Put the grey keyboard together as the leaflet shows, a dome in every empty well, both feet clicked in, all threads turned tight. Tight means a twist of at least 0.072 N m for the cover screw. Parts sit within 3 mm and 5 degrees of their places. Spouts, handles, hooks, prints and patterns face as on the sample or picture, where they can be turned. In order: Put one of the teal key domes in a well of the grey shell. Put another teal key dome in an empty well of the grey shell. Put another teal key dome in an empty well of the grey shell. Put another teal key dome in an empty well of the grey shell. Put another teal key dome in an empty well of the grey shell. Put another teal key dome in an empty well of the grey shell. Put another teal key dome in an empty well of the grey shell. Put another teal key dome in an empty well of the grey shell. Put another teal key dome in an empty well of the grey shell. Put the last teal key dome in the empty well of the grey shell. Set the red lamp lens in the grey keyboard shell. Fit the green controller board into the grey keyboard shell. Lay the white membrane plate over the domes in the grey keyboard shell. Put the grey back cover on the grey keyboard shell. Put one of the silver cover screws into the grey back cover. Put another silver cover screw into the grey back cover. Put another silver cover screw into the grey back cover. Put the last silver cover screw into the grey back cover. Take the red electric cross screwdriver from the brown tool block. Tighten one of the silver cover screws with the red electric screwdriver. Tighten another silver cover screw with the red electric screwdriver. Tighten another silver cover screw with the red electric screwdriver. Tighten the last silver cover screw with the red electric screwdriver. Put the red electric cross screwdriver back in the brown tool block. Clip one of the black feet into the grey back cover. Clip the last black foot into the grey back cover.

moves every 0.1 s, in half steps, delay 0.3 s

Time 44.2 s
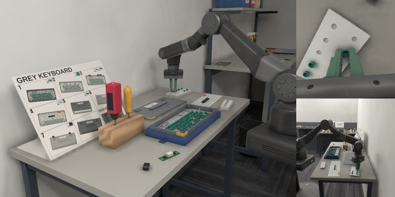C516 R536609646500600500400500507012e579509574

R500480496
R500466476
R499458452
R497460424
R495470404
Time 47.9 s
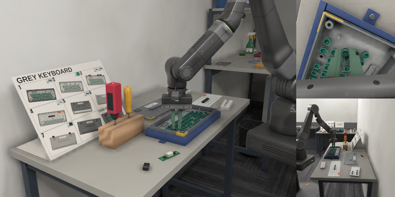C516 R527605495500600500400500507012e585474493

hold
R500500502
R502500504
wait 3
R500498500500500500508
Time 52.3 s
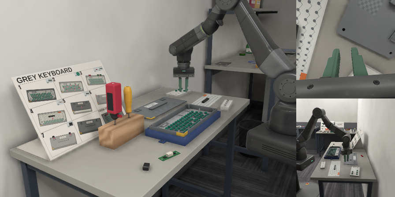C516 R547600616500600499400500507020e588484553

R519516602
R517522582
R511526558
R504522528
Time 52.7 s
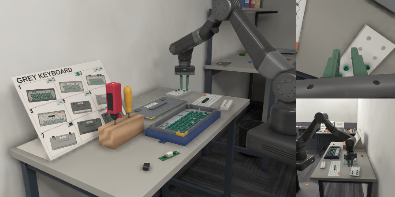C516 R551603639500600499400500507020e588494567

R502514508
R500508498
R500506496
hold
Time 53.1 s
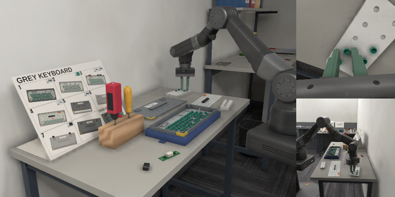C516 R553608650500600500400500507020e588503576

hold
hold
hold
hold
R500498496
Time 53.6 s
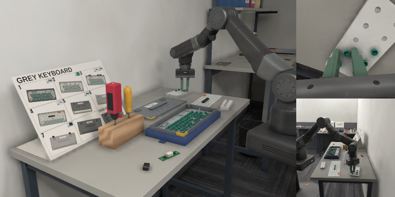C516 R553609650500600500400500507020e587504576

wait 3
R500498502
R498498502500500500490
hold
hold
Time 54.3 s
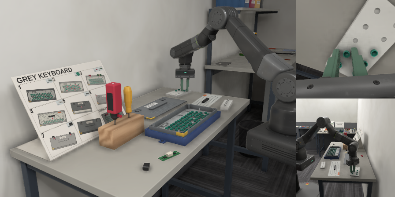C516 R553609649500600500400500507020e587504576

hold
hold
hold
R502490500
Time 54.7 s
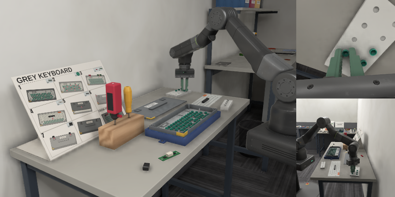C516 R553609650500600500400500507012e587504577

R502480496
R500466480
R497458458
R497458430
R499466406
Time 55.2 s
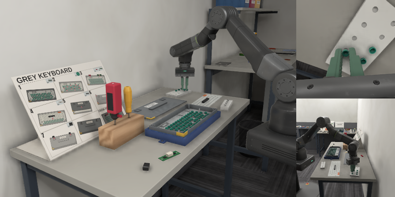C516 R553606649500600500400500507012e587503576

R497476394
R497484394
R497488394
R497490392
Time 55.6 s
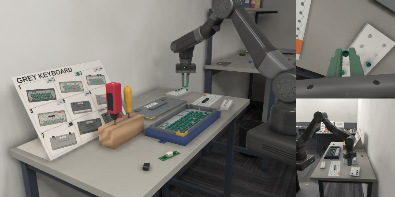C516 R552599633500600500400500507012e590492566

R497492392
R497496392
R497496392
R497498392
